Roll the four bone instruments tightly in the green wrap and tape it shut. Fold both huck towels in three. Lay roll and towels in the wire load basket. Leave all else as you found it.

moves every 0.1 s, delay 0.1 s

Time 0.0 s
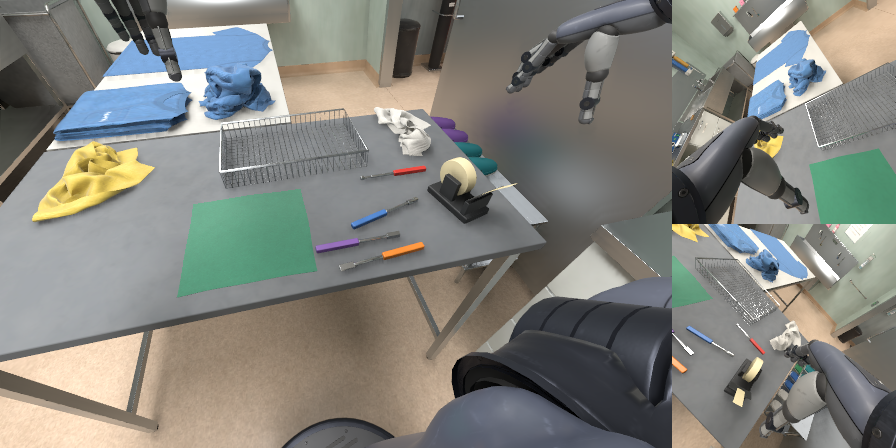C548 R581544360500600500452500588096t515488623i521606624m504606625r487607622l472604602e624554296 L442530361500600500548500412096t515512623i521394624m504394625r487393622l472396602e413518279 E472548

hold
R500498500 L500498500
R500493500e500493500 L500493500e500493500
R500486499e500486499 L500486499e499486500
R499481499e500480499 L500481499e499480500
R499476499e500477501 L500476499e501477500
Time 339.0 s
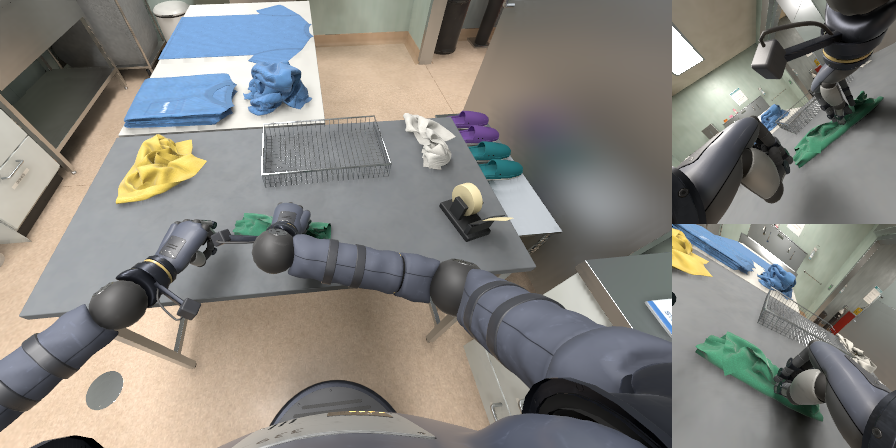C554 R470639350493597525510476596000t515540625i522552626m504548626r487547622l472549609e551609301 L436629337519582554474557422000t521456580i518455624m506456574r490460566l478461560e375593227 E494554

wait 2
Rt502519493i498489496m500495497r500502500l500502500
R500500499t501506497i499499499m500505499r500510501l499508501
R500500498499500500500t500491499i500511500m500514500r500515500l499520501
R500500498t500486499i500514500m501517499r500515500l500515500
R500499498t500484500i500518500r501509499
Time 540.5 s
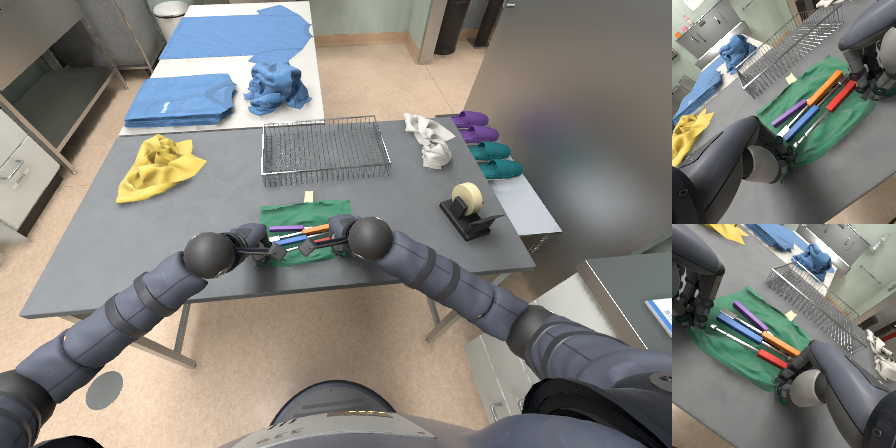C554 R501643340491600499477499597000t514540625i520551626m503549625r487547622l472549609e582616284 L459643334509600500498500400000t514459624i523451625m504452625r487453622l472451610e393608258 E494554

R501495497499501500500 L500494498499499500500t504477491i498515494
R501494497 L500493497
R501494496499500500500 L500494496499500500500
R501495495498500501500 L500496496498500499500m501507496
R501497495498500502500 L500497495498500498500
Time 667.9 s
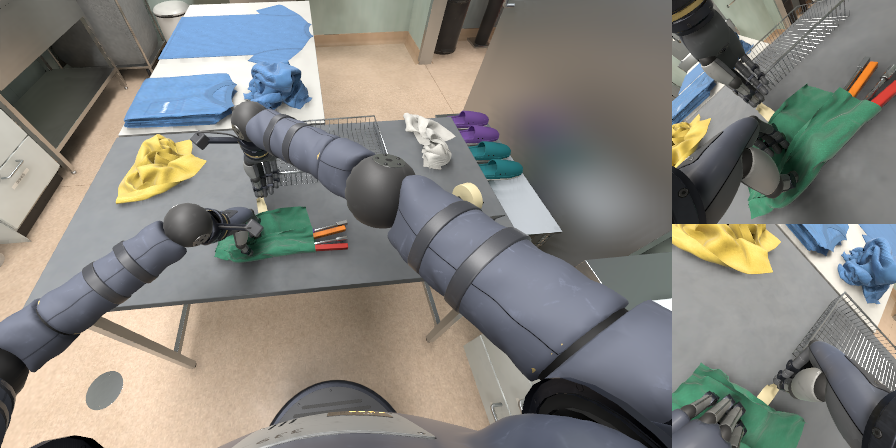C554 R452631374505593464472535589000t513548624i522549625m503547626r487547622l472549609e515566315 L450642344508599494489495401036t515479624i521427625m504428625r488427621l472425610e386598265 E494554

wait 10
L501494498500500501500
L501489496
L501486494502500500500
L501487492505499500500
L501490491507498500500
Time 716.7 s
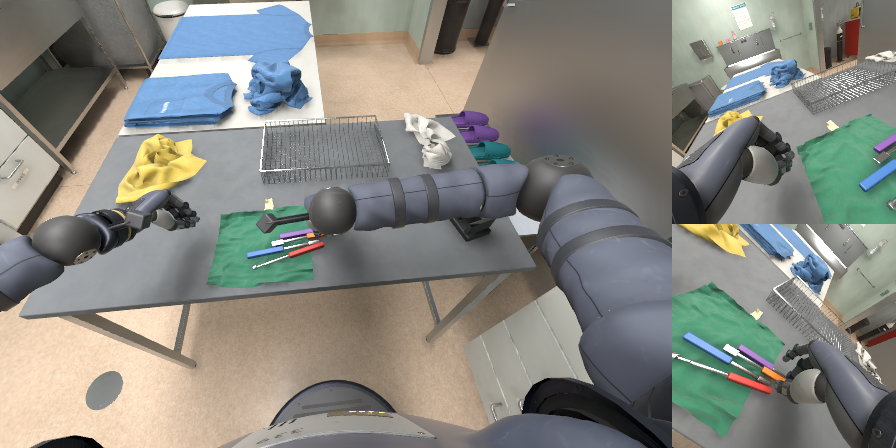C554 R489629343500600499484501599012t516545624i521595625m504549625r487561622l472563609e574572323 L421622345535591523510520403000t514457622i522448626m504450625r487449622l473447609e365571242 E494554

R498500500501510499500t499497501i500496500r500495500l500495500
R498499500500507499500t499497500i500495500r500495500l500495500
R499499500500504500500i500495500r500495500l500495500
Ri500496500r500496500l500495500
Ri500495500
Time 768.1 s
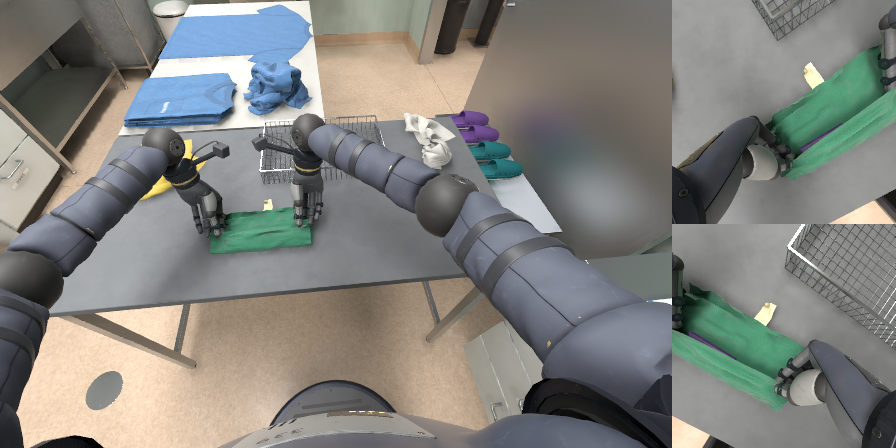C554 R477638357494568427490572568000t514540625i521552626m504551625r488547622l472549609e542579321 L429639350521568430504428431000t514458625i523448626m503448626r487453622l472451609e395584290 E494554

Rt501499499i500502500m500506500r499511501l500507500 L501500501t501502499i498497499m501495499r500493499l500493500
Rt501493500i500508500m500509500r500516502l500513500 Lt501508500i499492500m501491500r500489500l500487500
R500499499t501492500i500511500m500509500r500510500l500510500 L500500500t502510500i499490500m500492500r501492500l500491500
Ri500508499l500507500 Lt502509500i500491499m500495500r500492501l500494500
Ri500503499m500502500 Lt501504500i500497500r500495500l500497500
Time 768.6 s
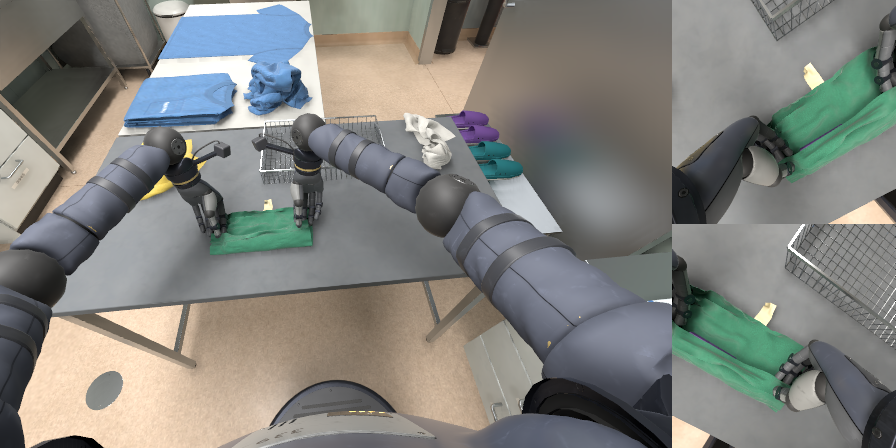C554 R477638357494568427490572569013t515533625i521561626m504561625r487561622l472562609e542579321 L429639350521568430504428431013t515467625i521439626m504439626r488442622l472439609e396584291 E494554

hold
Ri500499500r500501500 Lt500499500i500501500
hold
R500500501501499501500t500496500i500504500m500504500r500505500l500505500 L500499501t499503500i500497500m500496500r500496500l501496500
R500497506503499501500t500493500i500507500m500507500r500507500l500508500 L499496505503500500500t500507500i500493500m500492500r500492500l501492500
R500495511506499501500 L498493510507500500500t500507500m500493500r500493500l500493500
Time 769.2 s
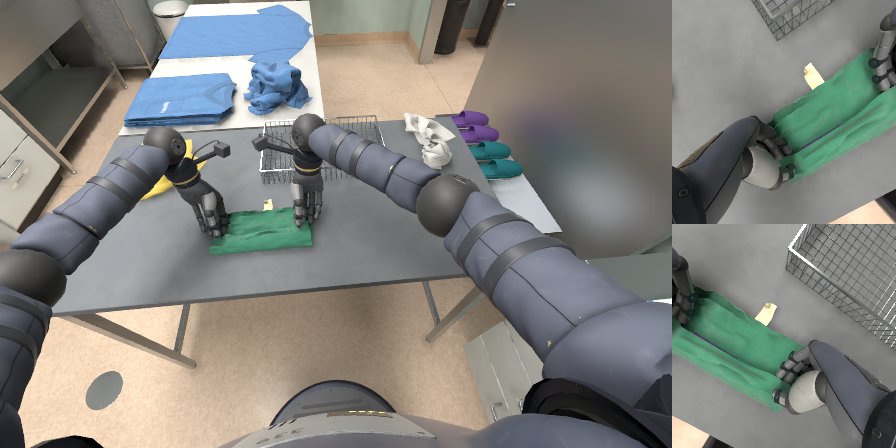C554 R477638358494570428488571570020t515529625i521564625m504564625r487565622l472567609e543579321 L429639351521569431504429430019t515470625i521436626m504436625r488435621l473433609e396584291 E494554

R499493512509500502500 L498492511510500500500
R499494509511500502500 L499493509511500500500
R500495506512500502500e518500502 L501494506512500501500
R500496504512500502500e519500502 L501495504512500501500
R500496503512500502500 L502496503512500500500e487499487
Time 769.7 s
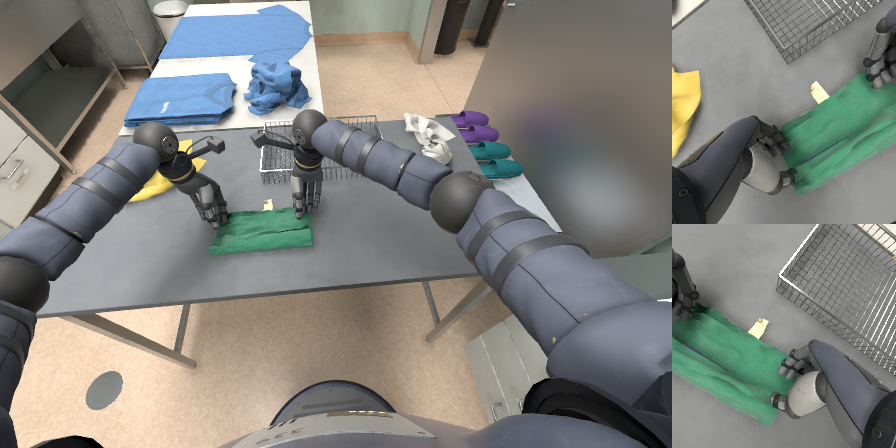C554 R477635363492582444486555582027t515526625i521568625m504568625r487568622l472571609e550579322 L428636356520582446504445417028t515475625i521432625m504432625r488431621l472429609e391584286 E494554

R499497503512500502500 L501496503512500500500
R499497504512500502500 L501496503512500500500
R500497503512500502500 L501496503512500500500
R500497503512500502500 L501496503512499501500
R500497503512500502500 L501497502512499501500
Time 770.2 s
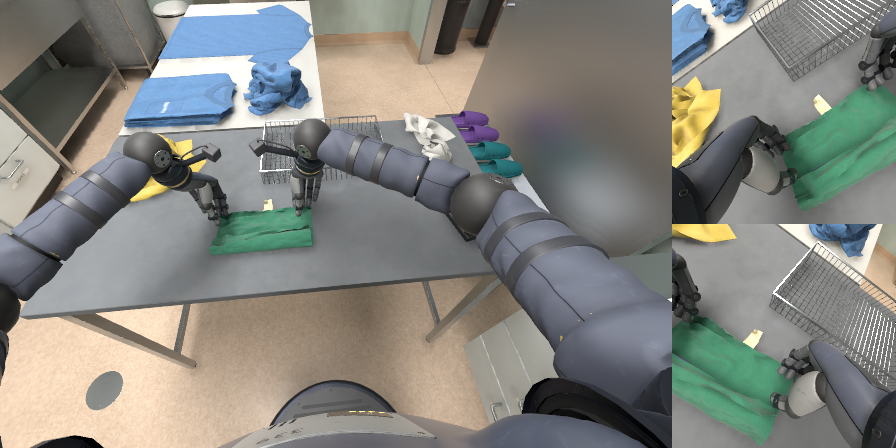C554 R476634366489593464484534593027t515526625i521568625m504568625r487568622l472571609e557580322 L429634359519592467505465406028t515475625i521432625m504432625r488431621l472429609e385584279 E494554

R500498502512500502500 L501498502512500500500
R500499500512500502500 L501499501512500500500
R500501499511500502500 L501501500512500501500
R500501499511500502500 L501502499512500501500
R500502499511500502500 L502501500511500500500
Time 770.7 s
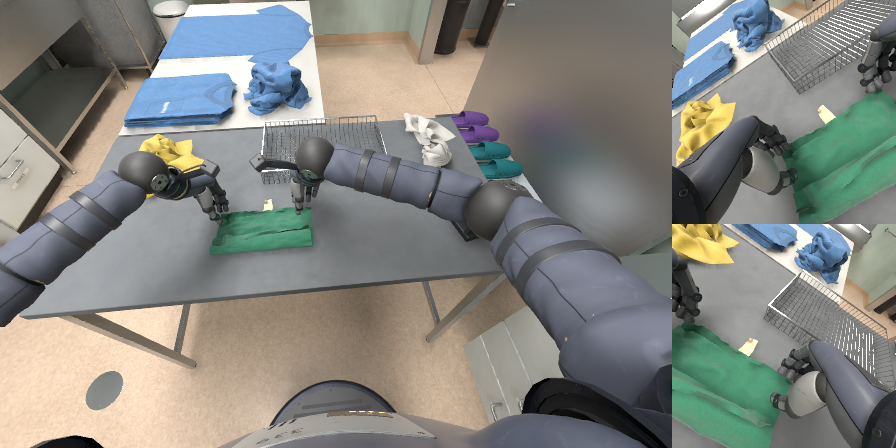C554 R476634367485598485483512598027t515526625i521568625m504568625r487568622l472571609e563583320 L430634360518598488505487401028t515475625i521432625m504432625r488431621l472429609e381586272 E494554

R500502499510500502500 L502501500510500500500
R500501499508500502500 L502501499508500500500
R501500499505500501500 L501501499506500500500
R501501499 L500500500
R500501500501500500500
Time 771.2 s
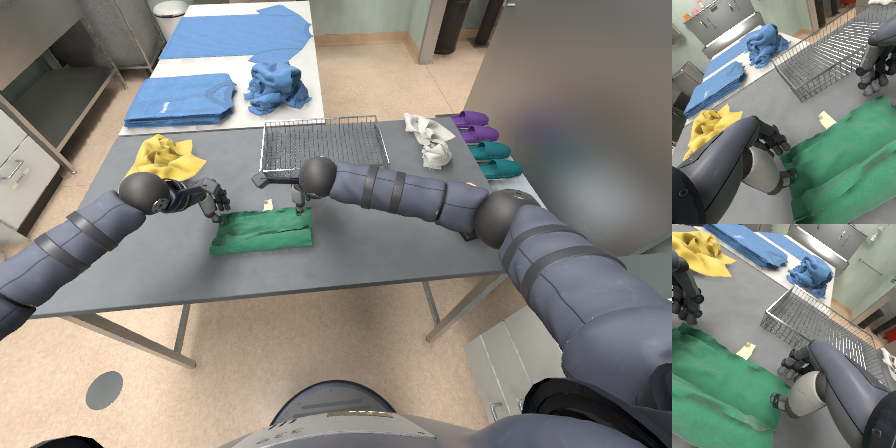C554 R476635367483598497483500599027t515526625i521568625m504568625r487568622l472571609e566585319 L430635360518598501505500400028t515475625i521432625m504432625r488431621l472429609e379587267 E494554

hold
hold
R500502499 L501502501t500498500r500502500l500502500
R499504499501501500500 L502505501501500501500t500493499i500503500m500501500
R499507500 L503507502502500501500t500498500i500502500m500502500
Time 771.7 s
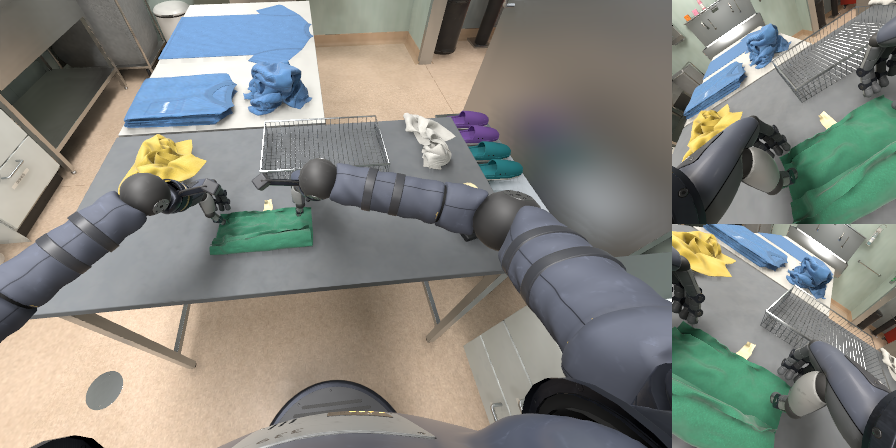C554 R476635367483598498483499599027t515526625i521568625m504568625r487568622l472571609e566586318 L430635361518598501505500400027t515474625i521432625m504432625r488432621l472430609e379587267 E494554

R499508500502500500500e500502499 L504508503i500501500
R500509499e500502499 L504509503501500500500
R500509500501501500500e500503498 L504510502502500500500
R500509500 L502509501t500501500
R500508499 L500508500
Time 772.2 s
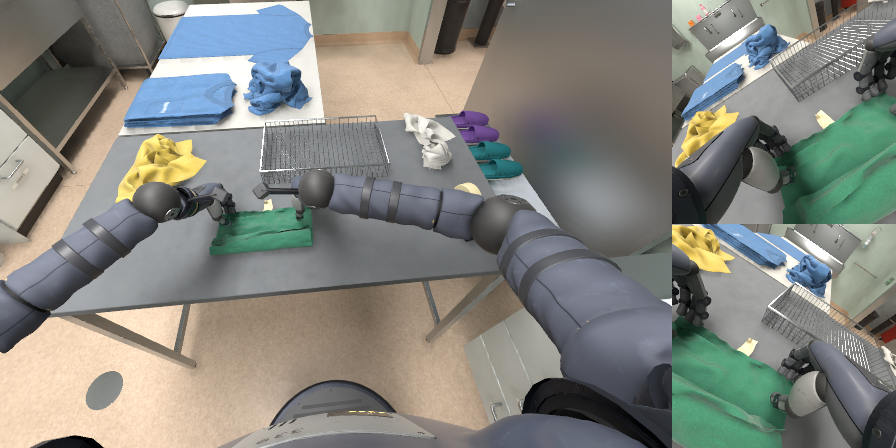C554 R476640367483598500485497599027t515526625i521568625m504568625r487568622l472571609e565588317 L432640362517598504505503400024t515472624i521434625m504434625r488433621l472431609e382591267 E494554

R500506500 L499506500
R500504500 L500505500
hold
hold
R500500500
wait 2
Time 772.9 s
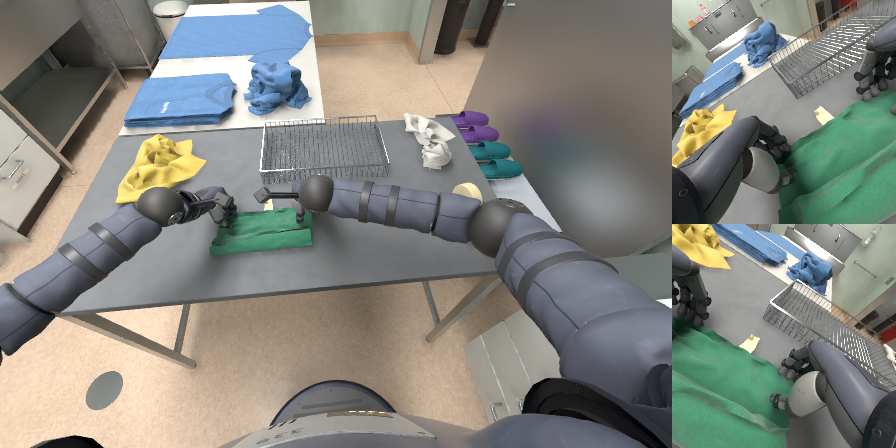C554 R476642367483598500485497599027t515526625i521568625m504568625r487568622l472571609e565589317 L432642362517598504505504400024t515473624i521434625m504434625r488433621l472431609e382591267 E494554

R500502500 L501501499
R500503500501499501500m500501500 L501502499
R500504500 L501503500
R500504500500500500500
L500503500499500500500
hold
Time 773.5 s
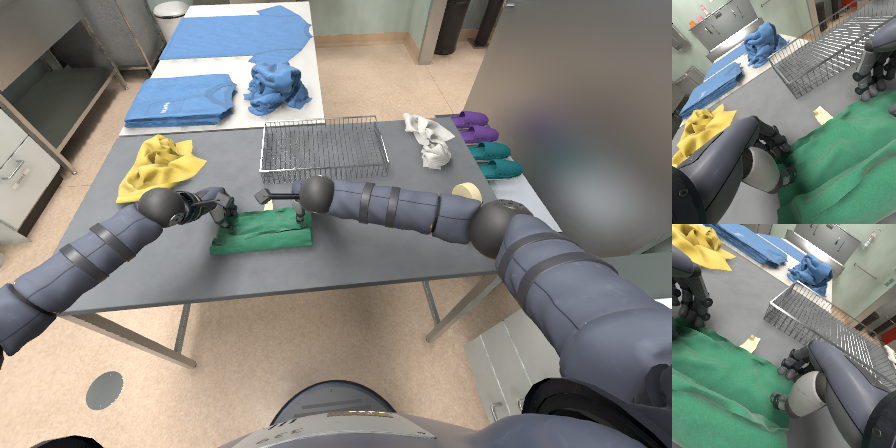C554 R475643368482598501484496599027t515526624i521568625m504568625r487568622l472571609e565589317 L432643362517598505505504400024t515472624i521434625m504434625r488433621l472431609e382592267 E494554

Rm499501501
Lm499499501
Rt500499500
Rm500501501
Rt500504500i500496500m500497501r500495500l501495500 Lt500496500i500504500m500503501r500504500l500505500
Rt500505500i500495500m500495500r500494500 L500504499t500495500i500505500m500504500r500505500
R500504499499500499500r500494500l500495500 Li500505500m500505500r500505500l500506500
R501504498t500505500i500495500m500495500r500494500l500495500 L500504498t500496500i500506500m500505500r500505500l501506500
R501504497t500504500i500495500m500496500r500494500l500495500 L500503497t500496500i500505500r500505500l501506500
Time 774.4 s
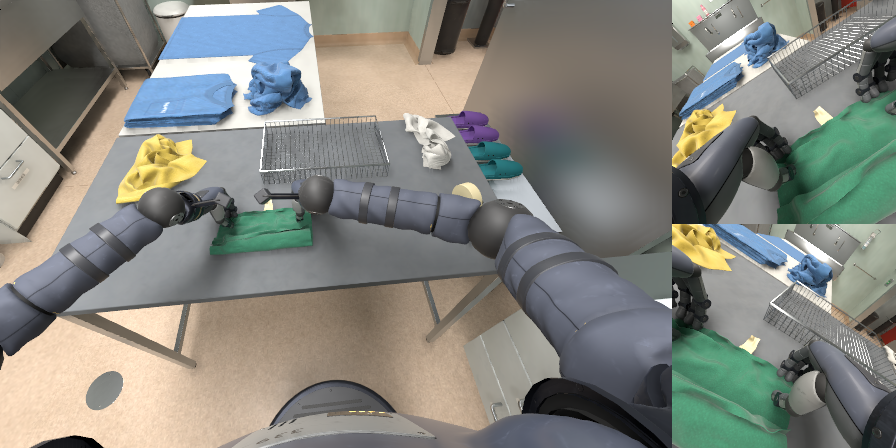C554 R475643367482598501484496599019t515529624i521564625m504564625r487563622l473566609e565589317 L432643362517598505505504400015t515468624i521438626m504438625r488437621l472436609e382592267 E494554

Rt500504500i500495500m500496501r500494500l500495500 Lt500496500i500506500m500504501r500505500l500506500
R500504498t500505500i500495500m500496501r500494500l500495500 L500503498t500496500i500506500m500504501r500505500l500506500
R501505498t500505500i500495500m500496501r500494500l500495500 L500504498t500496500i500506500m500504501r500505500l500506500
R501505497t500505500i500495500m500496501r500494500l500495500 L500504498t500495500i500506499m500504500r500505500l500506500
R501505497t500505500i500494500m500496501r500494500l500495500 L499504497t500495500i500507499m500504501r500505500l500505500
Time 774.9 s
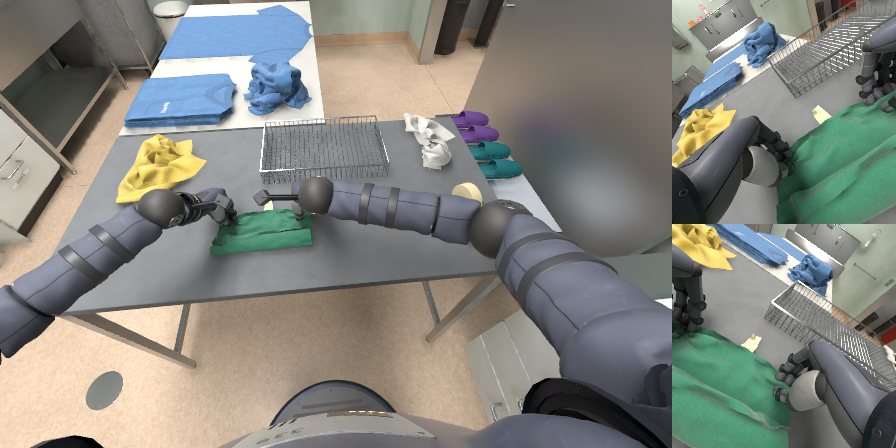C554 R475643367483598501484496599006t515536625i521556626m504556625r487553622l472558609e565589317 L433643361517598505505504400002t515463625i521446626m504445625r488445622l472446610e382592267 E494554

R501505497t500506500i500494500m500496501l500495500 L499504497t500495500m500504501r500505500
R501505497t500507499i500492498m500496500l500494500 L500505498t500493500m500504501r500505500
Rt500508499m500496500 L500505498t500492499m500504500
Rt500504498i499495498m500495500l501497500 Lt500493498m500501500
R501505499t501508498i499496499m501500500 Lt501488496i499506498m500502499
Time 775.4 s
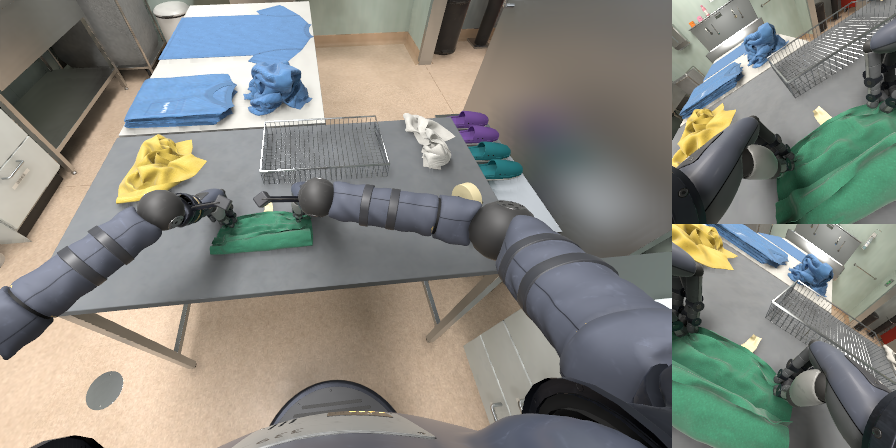C554 R475642366483598501484496599000t514538626i522550626m504550625r487547622l472550609e565589317 L433642361517598505505504400000t515460626i521450625m504450625r487453622l472451610e381592266 E494554

Rt501513496i499493498m500499499 L499506499t501484495i499508497m501505499
Rt502517495i499492497m500499499
hold
Lm500505498
Rt502515495 L500505499
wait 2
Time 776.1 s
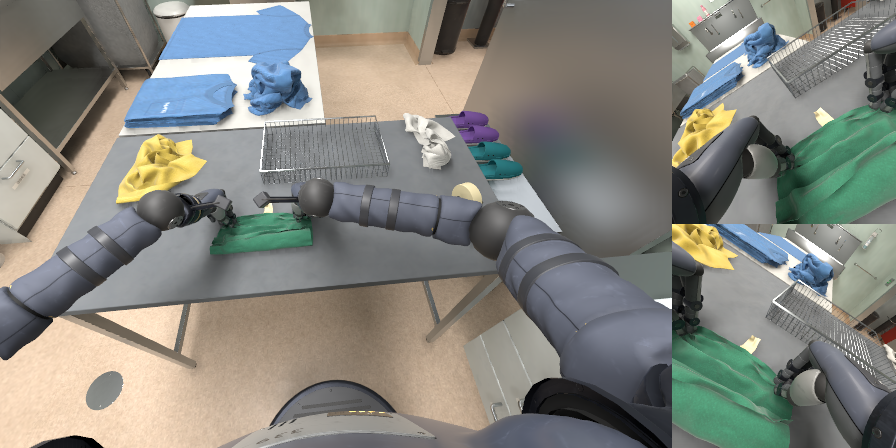C554 R475643365482598501484496599000t514539625i521550626m504550625r487547622l473549609e565589317 L433642360517598505505504400000t515459626i522452625m503450626r487453622l472451610e381592266 E494554

hold
hold
Rt503521493i499489496m501496499 Lt502479492i498509496m501506497
Rt503526490i498486494m501495498 Lt502474490i498512495m501507497
Lt503473489
Ri499485494 Li499513494
Rt504526489
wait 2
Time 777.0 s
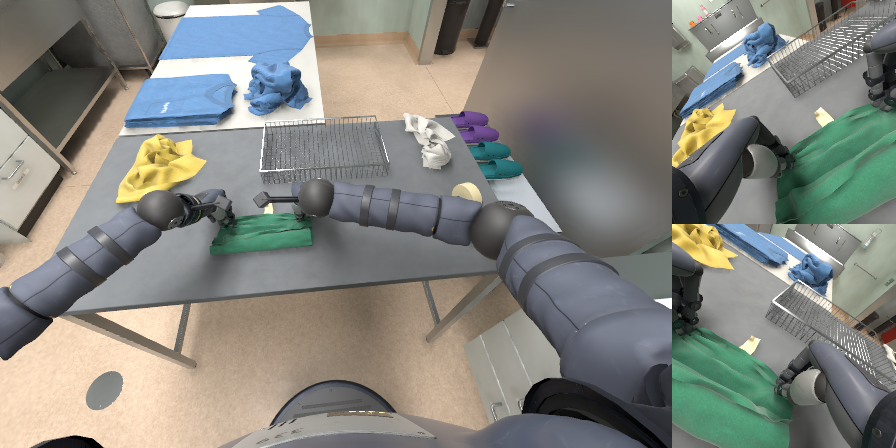C554 R475643365483598501484496599000t514539625i517550625m505550625r487547622l473549609e565589317 L433642360517598505505504400000t514459626i517450625m503450625r487453622l472451610e381592266 E494554

hold
R500503500 L498503499
R501501499501501501500 L498501498501500500500
R501498498502501501500 L498499497502499500500
R501495497503500501500 L498496496503499500500
R501495497503500501500t503520493i503489496m500496498 L498494496503500500500t503477491i502513495
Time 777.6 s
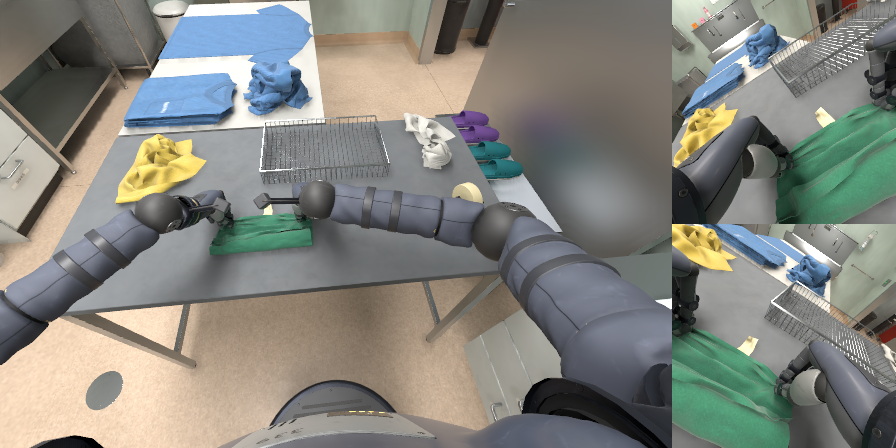C554 R476641364482598504485493599000t514539625i517550625m505550625r487547622l473549609e567590316 L432641359517598507506506400000t514459626i517451625m503450626r487453622l472451610e380591264 E494554

R501496497503500500500t502514495i503492497m500498499 L499495497503500500500t502483494i503509497m501505498
R501496497503500500500 L500496497503500500500t502485495i502508497
R500496497503500501500 L501497497503500500500
R501497497503500501500 L500497497503500500500t501485495
R501497497503500500500 L500497497503500500500
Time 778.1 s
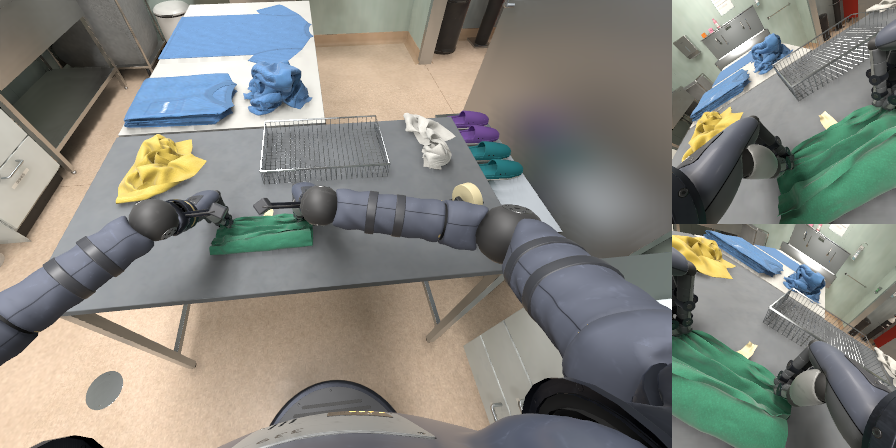C554 R476639363480598509485488598000t515538625i521549625m504549625r487547622l473549609e569591315 L432639357517598513506512401000t515460626i521452625m504450626r488453622l472451610e379591260 E494554

R501497497503500500500 L500496497503500501500
R500498497503500500500 L500497497503500501500
R500498498 L500499498502500500500
R500499498501500501500 L500499499
L500499499501500500500
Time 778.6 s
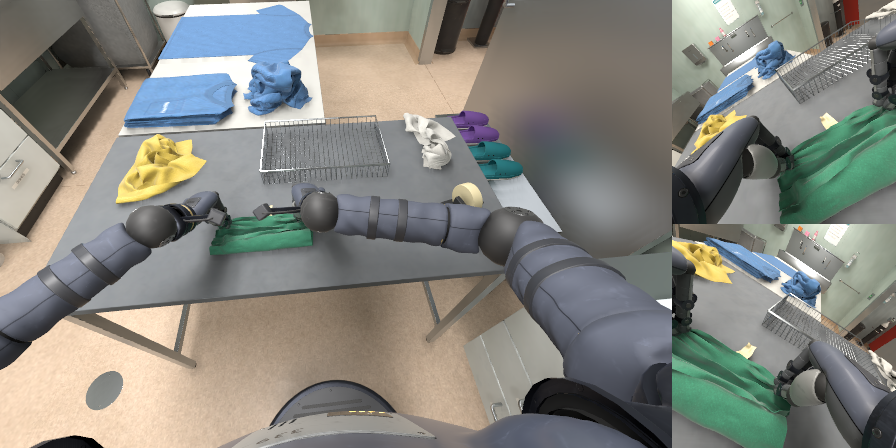C554 R476638362480597513485484597000t515538625i521549625m504549625r487547622l473549609e570591315 L432638356516597517506516401000t515460626i521452625m504450626r487453622l472451610e378591258 E494554

hold
hold
hold
hold
R500498499501500500500 L500499499501500500500
R501497498503500500500 L500497498502500500500
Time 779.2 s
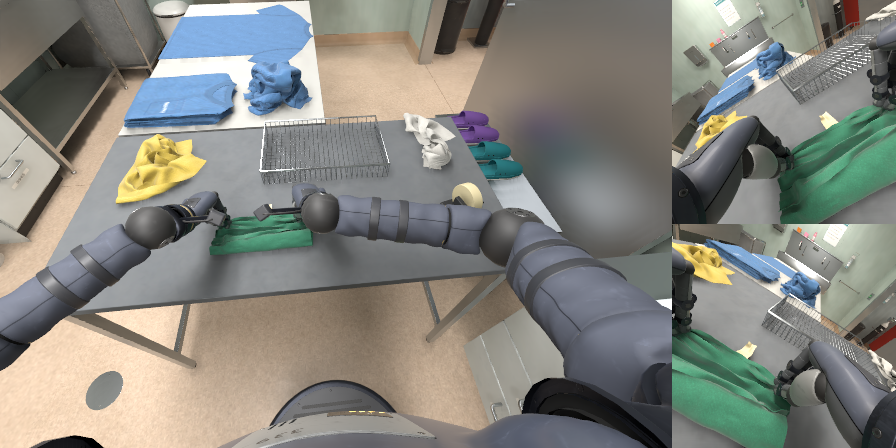C554 R476638362480597513485483597000t515538625i521549625m504549625r487547622l473549609e570591314 L432638356516597518506517402000t515460626i521452625m504450626r487453622l472451610e378591258 E494554

R501496496504500500500 L500496497503500500500
R501495495504500500500 L500495496505500500500
R501494496505500500500 L500495496505501500500
R501495496505500501500 L500495496505501500500
R501496496505500501500 L501495496505500500500
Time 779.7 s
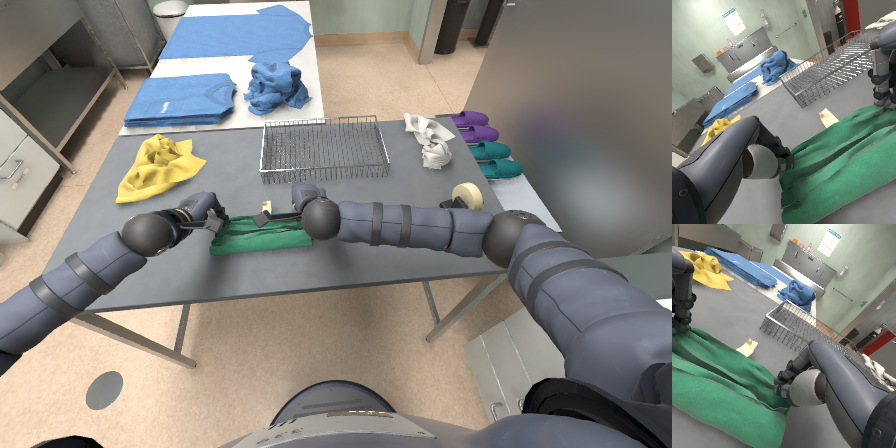C554 R477636360480596520485476596000t514538625i521549625m504549625r487547622l473549609e571592314 L432636355516596524505523403000t515460626i521452625m504450626r487453622l472451610e377591255 E494554

R501496495505500500500 L500496495505500501500
R501496495505500500500 L500496495505500501500
R501496495505500501500e503500499 L500497495505500500500
R501497496504499501500 L500497496505500500500
R501498496504500501500 L500498496504500500500
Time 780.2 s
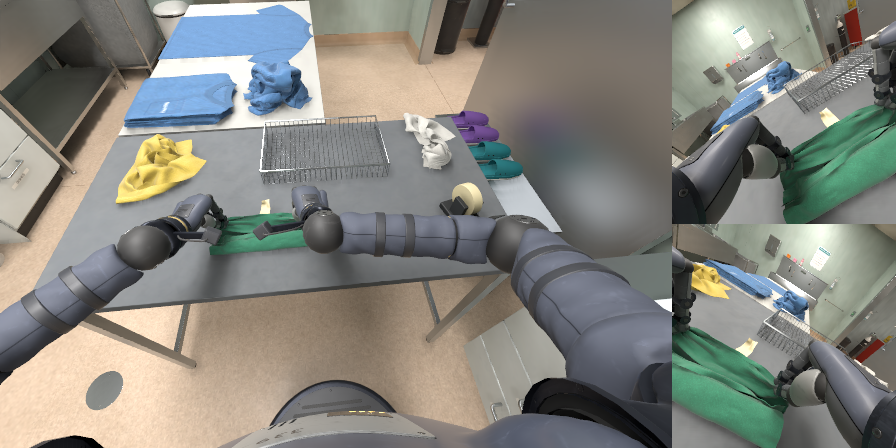C554 R477633358478593529485467593000t514538625i521549625m504549625r487547622l473549609e572593313 L432633353516593533505532405000t515460626i521452625m504450626r487453622l472451610e376592250 E494554

R501498497503500501500 L500499497503500500500
R500499498502500500500 L500499498502500500500
hold
R500500499
hold
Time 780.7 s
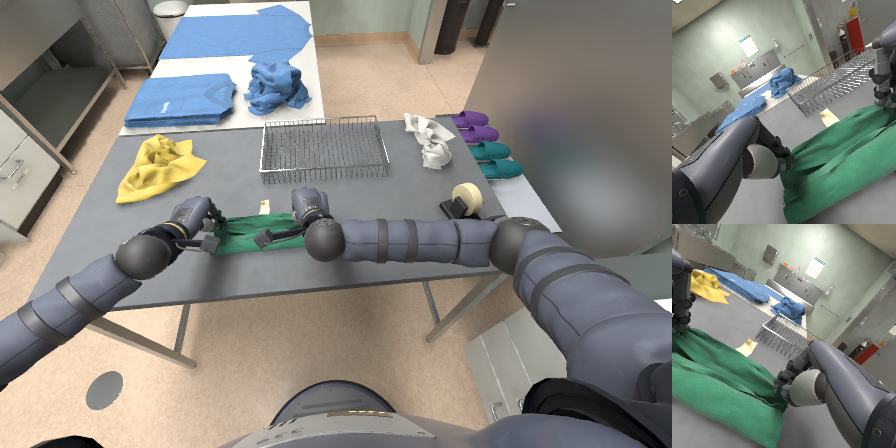C554 R477632357478591534485463592000t514538625i521549625m504549625r487547622l473549609e573594312 L432633352516591537505537407000t515460626i521452625m504450626r488453622l472451610e376592247 E494554

hold
hold
hold
R500500499502500500500 L500499498501500500500
R501499497503500501500 L501499496503500500500
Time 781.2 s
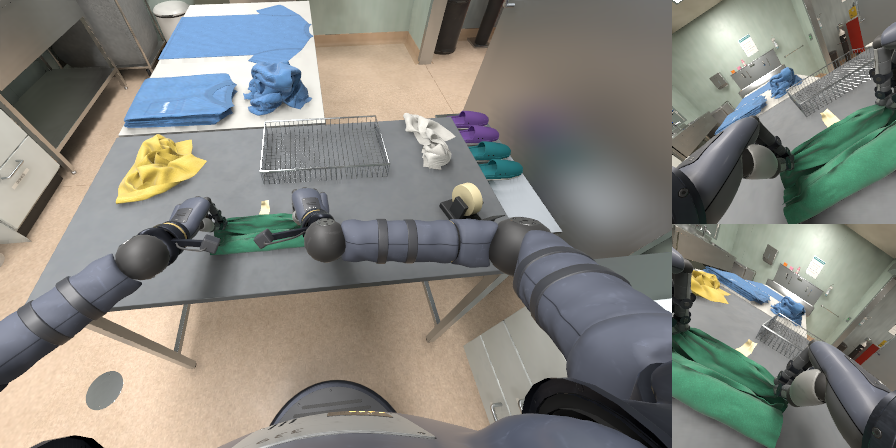C554 R478632357478591534485462591000t514538625i521549625m504549625r487547622l473549609e573594312 L432633351516591538505537407000t515460626i521452625m504450626r488453622l472451610e376592247 E494554

R501499494503500501500 L501499494504500500500
R501499493504500501500 L501498493504500500500
R501499493505500501500 L500498493505500501500
R502499493505500501500 L500499493505499501500
R501499493505500501500 L501499493505499500500
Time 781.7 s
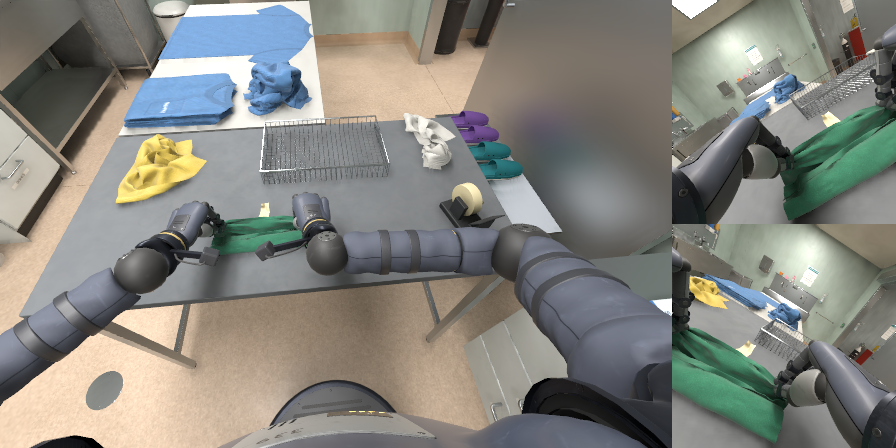C554 R478632354476588541486455588000t514538625i521549625m504549625r487547622l473549609e575597310 L432632348515588545505545411000t515460626i521452625m504450626r488453622l472451610e376594241 E494554

R501499493505500501500 L501499493505500500500e500501491
R501500493505500501500 L501500493504500500500e500501491
R501501493504500501500 L500501493504500500500
R501501493504500501500 L500501493505500500500
R501501493505500501500 L501501493505500501500
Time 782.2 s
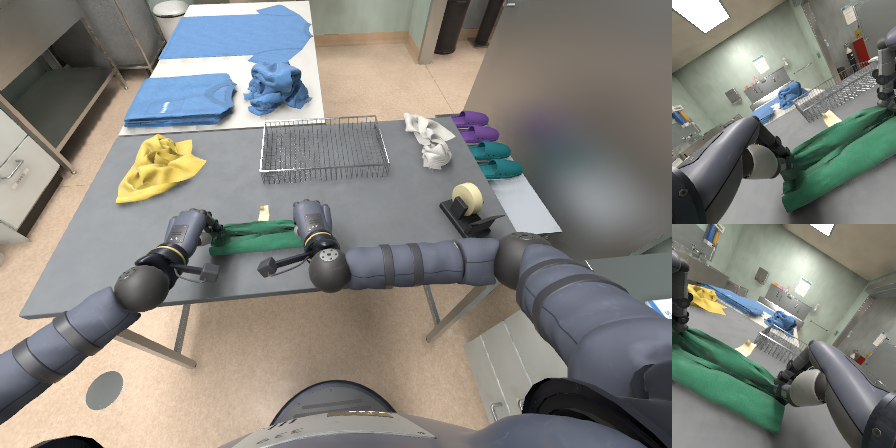C554 R479632350474583549487447584000t514538625i521548625m504549625r487547622l473549609e576599307 L432631345515584553505553415000t515460626i521452625m504450626r488453622l472451610e377596235 E494554

R501502493505500501500e501502498 L501501493505500501500
R501502493505500500500 L501501493505500500500
R501502494505500500500 L501503493505500500500
R500503493505500501500 L501503493505500500500
R501503493505500501500 L501503493505500500500
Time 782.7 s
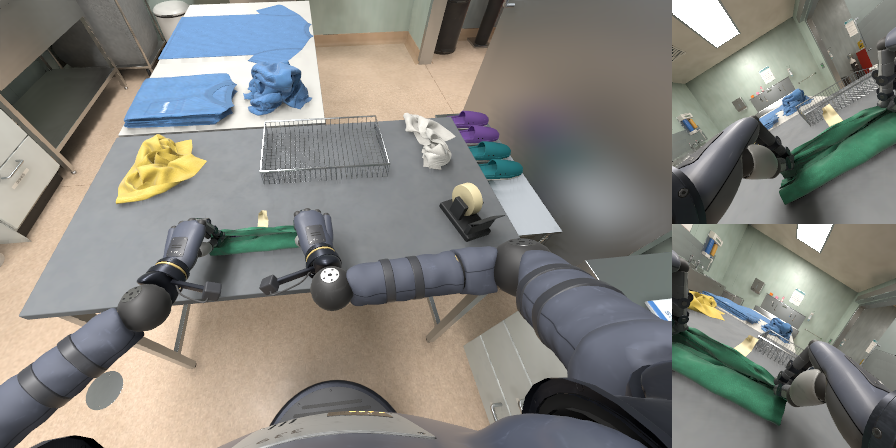C554 R479633347473578556488439578000t514538625i521548625m504549625r487547622l473549609e576601305 L433632341514579560504560420000t515460626i521452625m504450626r488453622l472451610e381600227 E494554

R501504493504500501500 L501504493505500500500
R501505494504500501500 L501505493505500501500
R501505493505500501500 L501505493504500500500
R501505493505500500500 L501504494504500500500
R500504494504500500500 L500504495504500500500e512509487
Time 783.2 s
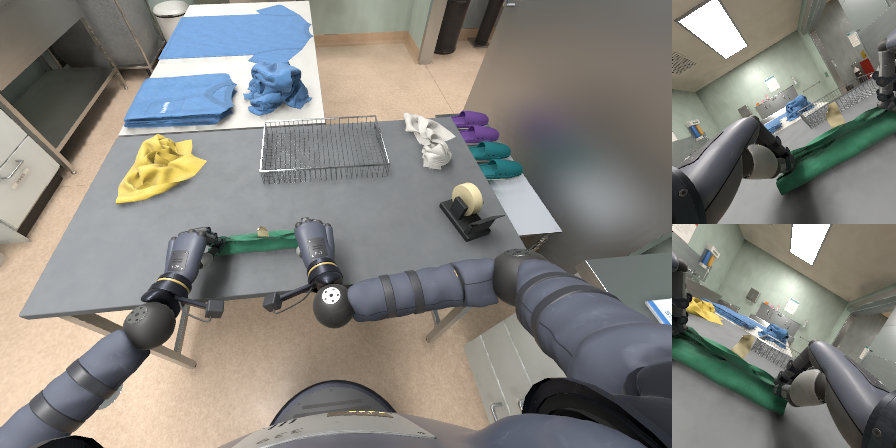C554 R479635343472573563488433573000t514538625i521548625m504549625r487547622l473549609e576604302 L434634338514573567504567426000t515460626i521452625m504450626r488453622l472451610e388606219 E494554

R500503496503500501500 L500504495503500500500e510507490
R501502497 L500503497502499500500
R501501498501500500500 L500501498
hold
hold
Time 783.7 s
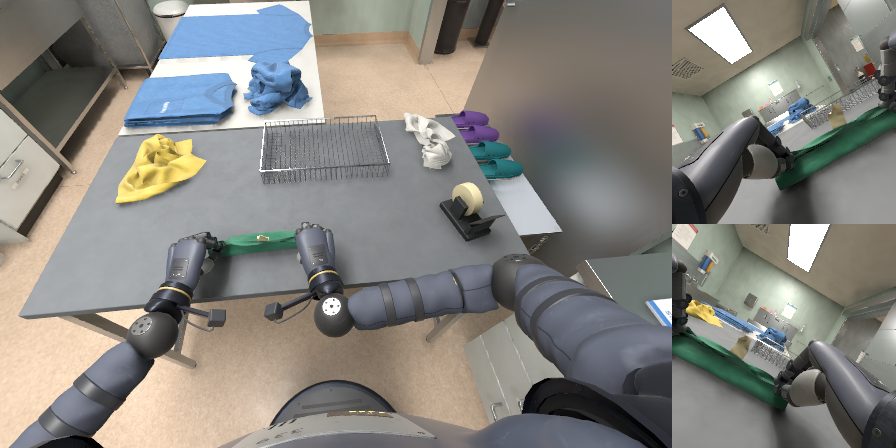C554 R479635342472570565489430571000t514538625i521548625m504549625r487547622l473549609e575605301 L433635337513571569505569428000t515460626i521452625m504450626r488453622l472451610e391608215 E494554

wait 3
R500501499 L500500499
R501501499 L500501498501501501500
R501502498 L500502497
R501502497501500500500 L500503497501500500500
R501502496 L500502497
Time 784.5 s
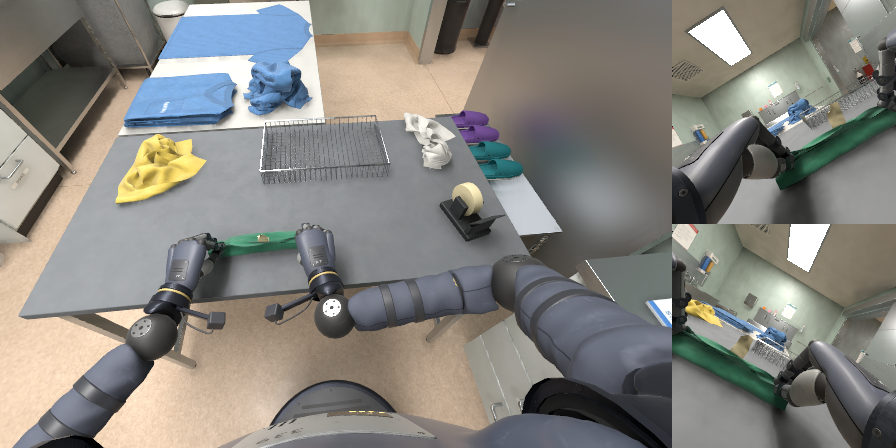C554 R480636341472570565489430571000t514538625i521548625m504550625r487547622l473549609e576606301 L433636336513570570503570429000t515460626i521452625m504450626r488453622l472451610e393609213 E494554

R501502496501500500500 L499502496501500500500
R501502497501500500500 L499503496502500500500
R502503497501500500500 L500503497
R502503496 L500502497501500500500
R501503497 L499502497
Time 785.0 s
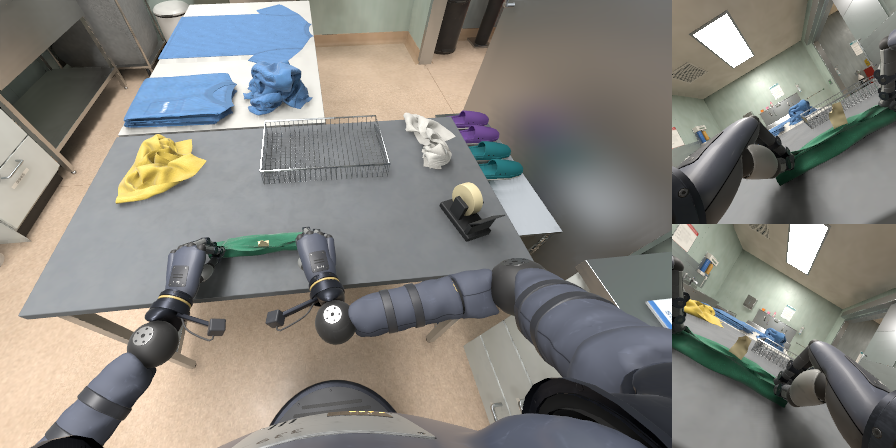C554 R480637340472569567489429569000t514538625i521548625m504550625r487547622l473549609e576607300 L433637334514569571504572430000t515460626i521452625m504450626r488453622l472451610e398611209 E494554

R501502497 L500503497
R501502497e499499501 L500503497
R501503497 L500503497
R501503498 L500502497
R501503497 L499502497
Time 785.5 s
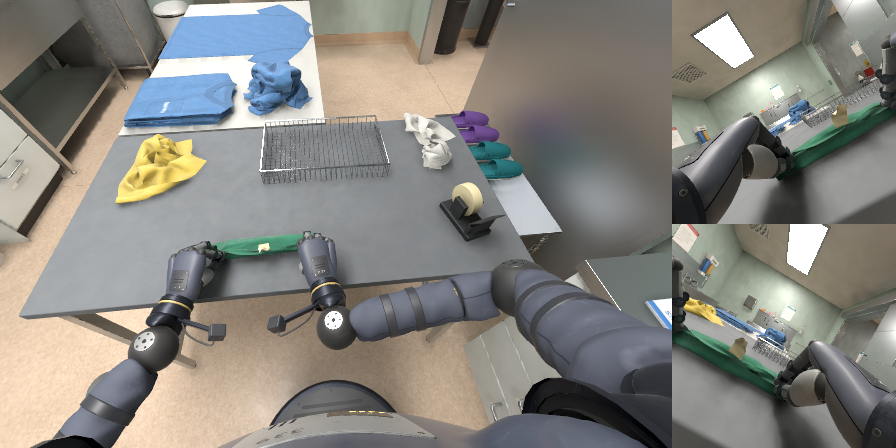C554 R481639338472569567489429569000t514538625i521548625m504550625r487547622l473549609e576607299 L433639333514568572504572431000t515460626i521452625m504450626r488453622l472451610e401612207 E494554

L499502497
R501501498 L500502498
R501501499t502516495 L500501499t501483495
Rt502515495
Lt501484495
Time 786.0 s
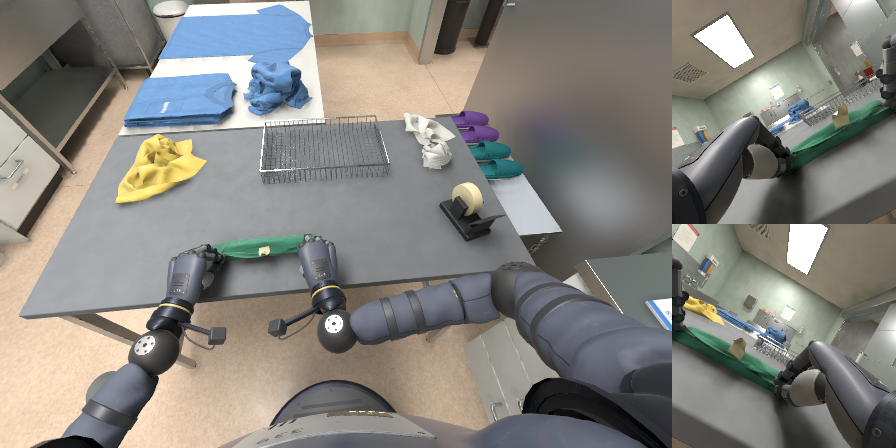C554 R481640337472569567489429569000t514538625i521548625m504550625r487547622l473549609e576608299 L433640332514568572504572431000t515460626i521452625m504450626r488453622l472451610e402613205 E494554

Rt502517494i500492497 Lt501483494i500507497
Rt502520493m500497498 Lt502480493i500508497m500506497
Rt503522492i499490496m500496498 Lt501482494i499507497
Rt502515496i498494498m500498499 Lt501484495i499506498
hold
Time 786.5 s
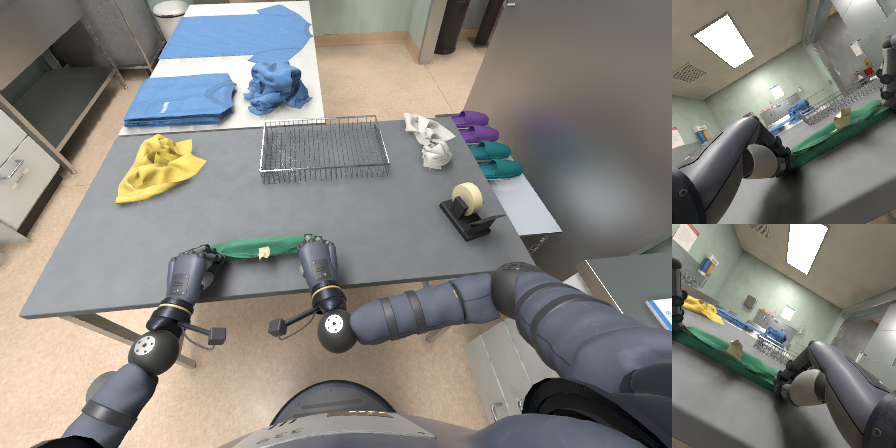C554 R481640337472569567489429569000t514539625i521549625m504550625r487547622l473549609e576608299 L433640332514568572504572431000t514459626i521453625m503450626r488453622l472451610e402613205 E494554

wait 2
Lm501506498
Lt502490496i499501499m501502498r500497500l500497500
Lt501500499i500494501m501494499r500490501l499490501
Lt501507499i499490501m501490499r500491500l499488501
Lt501508499i500486501m501490500r500489500l500492500
Li500488501l501495499
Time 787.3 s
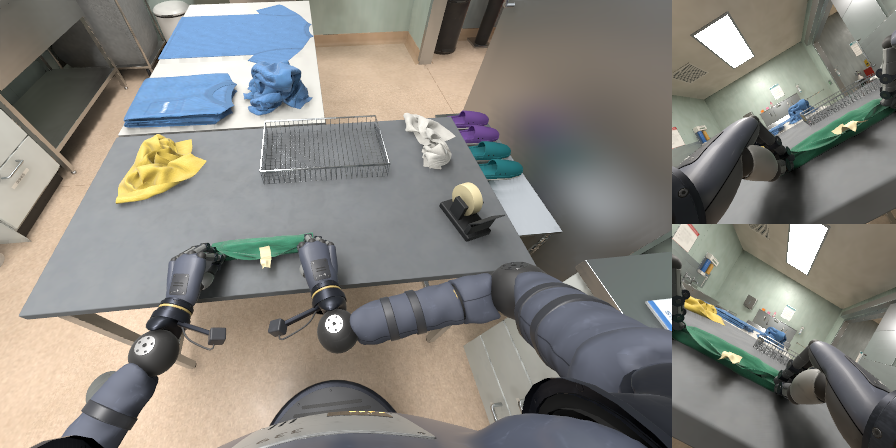C554 R481640337472569567489429569000t514540626i521550625m504551625r487547622l473549609e576608299 L433640332514568572504572431002t515462625i521448626m504443625r488444622l471441610e402613205 E494554

Li500494500l501497499
Lt500501500
hold
hold
hold
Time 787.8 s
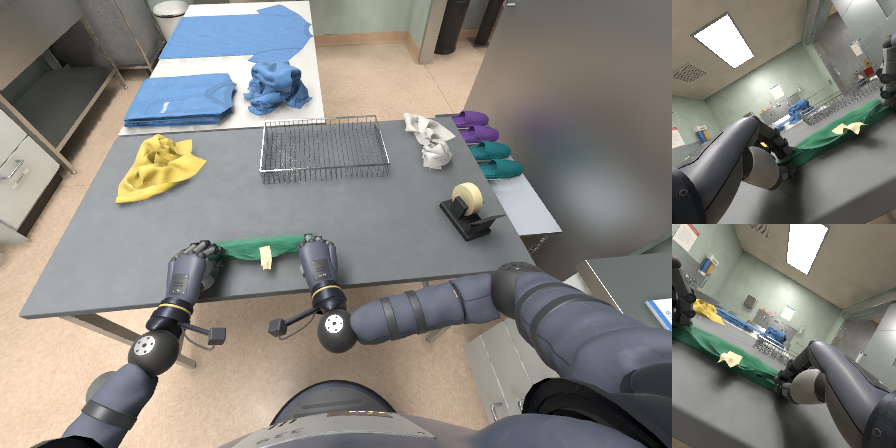C554 R481640337472569567489429569000t514540626i521550625m504551625r487547622l473549609e576608299 L433640331514568572504572431014t515467625i521439626m504439626r487439622l472437609e402613205 E494554

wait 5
L500499492t500502500i500497500m500498500r500497500l500497500
L500496485t500511500i500489500m500489500r500490500l501490500
R500500499 L502491486497500500500t500519500i500481500m500487500r500481500l501486500
L503487491494500500500t500520500i500480500m500482500r500483500l499483500
L503487497490500500500m500486500r500488500l500488500
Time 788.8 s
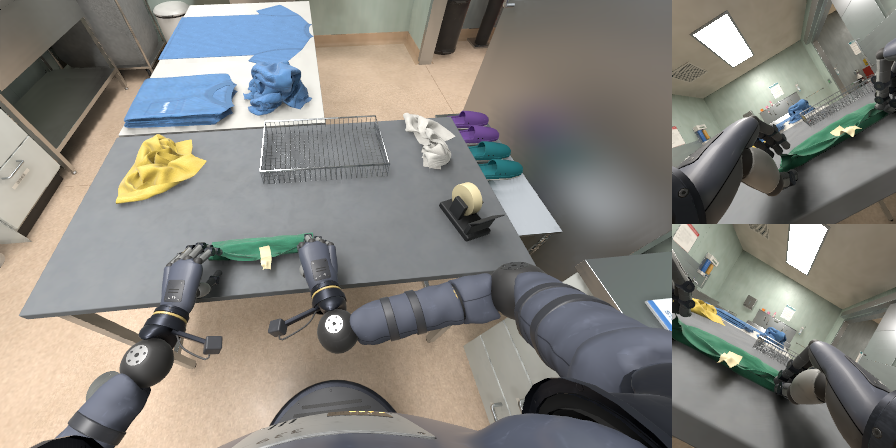C554 R481640337472569567489429569000t514540626i521550625m504551625r487547622l473549609e576608299 L434636326514571569503569428045t515484625i521422626m504425626r487422622l473422610e394606204 E494554

L504486501488500499500r500493500
L505485502488500499500l500495500
L506485502488500500500t500501500
L508487504488500500500
L510490507488500500500
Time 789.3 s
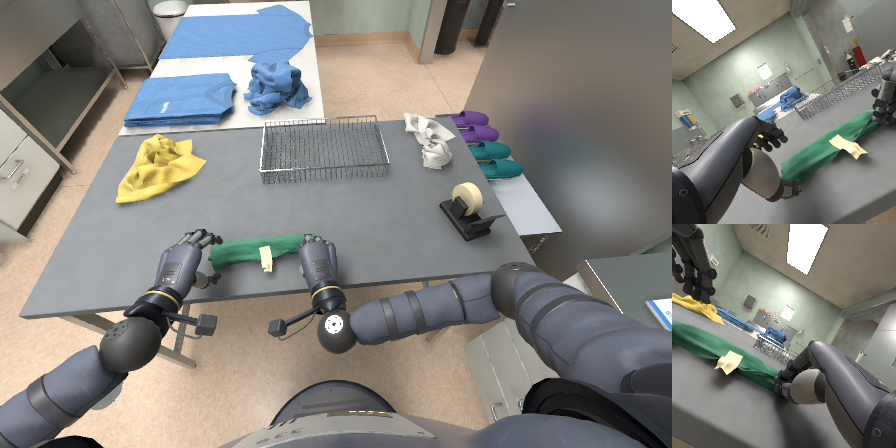C554 R481640337472569567489429569000t514540626i521550625m504551625r487547622l473549609e576608299 L437629327514585552504551414060t515491625i521416626m504416626r487415622l472413610e376593221 E494554

L513493510488499501500
L516494513488499501500
L517495514488499501500
L516495514489499501500e511512538
L516495513489499501500
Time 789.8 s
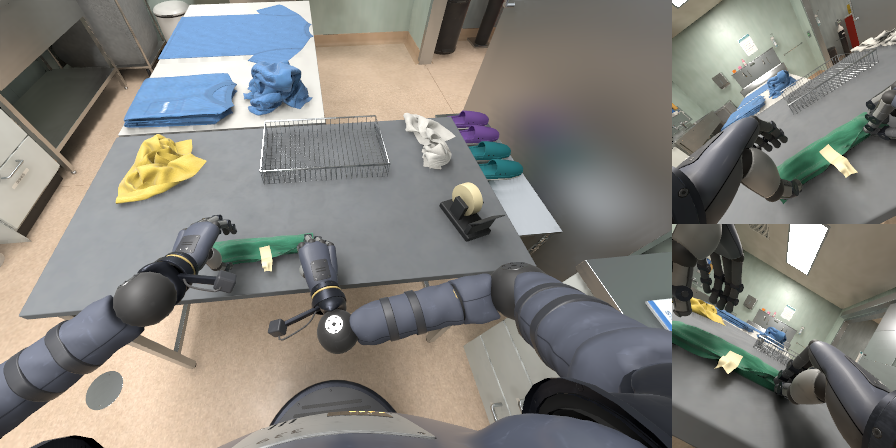C554 R481640337472569567489429569000t514540626i521550625m504551625r487547622l473549609e576608299 L445627332512594532505532405060t515491625i521416626m504416626r487415622l472413610e379598241 E494554

L516495513488499501500
L517496514488499502500
L517498514489498502500
L517501513490498502500
L516504511491498502500
